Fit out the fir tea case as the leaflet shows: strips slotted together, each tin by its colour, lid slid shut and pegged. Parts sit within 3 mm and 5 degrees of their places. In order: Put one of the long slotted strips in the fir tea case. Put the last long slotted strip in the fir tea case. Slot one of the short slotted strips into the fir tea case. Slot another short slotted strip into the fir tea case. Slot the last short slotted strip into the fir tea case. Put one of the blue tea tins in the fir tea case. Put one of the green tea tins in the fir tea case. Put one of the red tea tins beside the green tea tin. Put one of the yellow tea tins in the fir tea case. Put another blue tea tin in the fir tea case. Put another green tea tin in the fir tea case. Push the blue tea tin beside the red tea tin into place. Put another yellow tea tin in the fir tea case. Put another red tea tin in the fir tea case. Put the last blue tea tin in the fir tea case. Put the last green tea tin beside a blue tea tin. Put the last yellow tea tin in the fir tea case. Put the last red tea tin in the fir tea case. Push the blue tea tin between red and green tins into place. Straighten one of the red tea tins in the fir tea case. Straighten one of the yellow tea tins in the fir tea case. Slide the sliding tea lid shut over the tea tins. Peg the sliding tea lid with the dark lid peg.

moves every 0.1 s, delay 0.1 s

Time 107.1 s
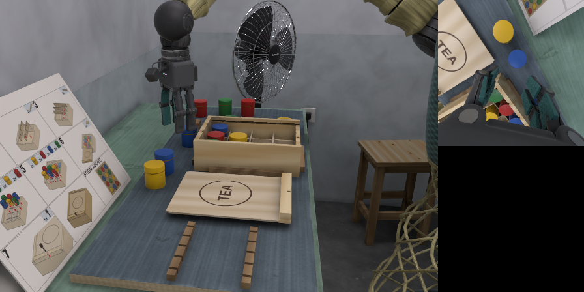C522 R474581487501600500442500581057e544467570

R481511491500489500500
R489512494500494501500
R496510497
R499505499500499501500
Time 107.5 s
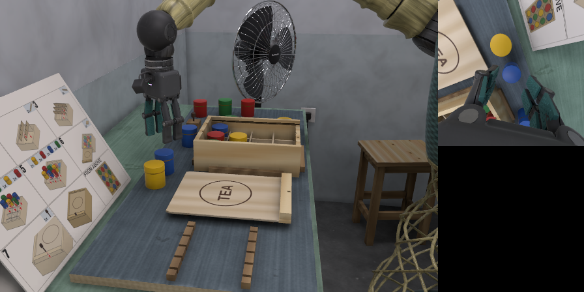C522 R467586483501600500431500572057e538475565

R500502500
hold
hold
hold
hold
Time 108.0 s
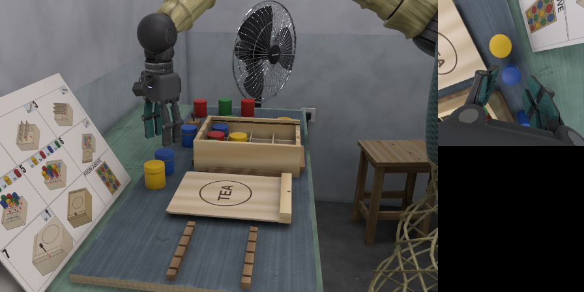C522 R467587483500600500430500572057e538476565

hold
R500507500
R500513500
R500518500
R500519499e495511500
